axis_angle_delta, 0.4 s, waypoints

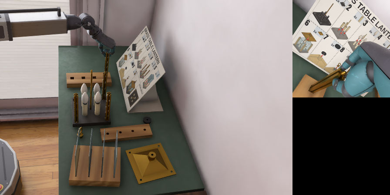R 860 15 972, 0 -1 -100, 97 -24 0, 0, tips 15 35 122, 16 64 123, 6 35 84, -8 31 76, -18 32 68. Base. Camera 410 -1237 1906, 38 64 -67, 91 -39 15

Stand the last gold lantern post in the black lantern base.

position: -0.3 -0.2 3.9; rotation: 0.01 -0.11 0.99 0.5; gripper: 0.0; thumb: 0.1 1.3 -0.4; index: 0.1 -1.1 -0.2; middle: 0.0 -0.2 -0.6; ring: 0.0 -0.2 -0.6; little: 0.2 -0.2 -0.6
base: 0.0 0.0 0.0
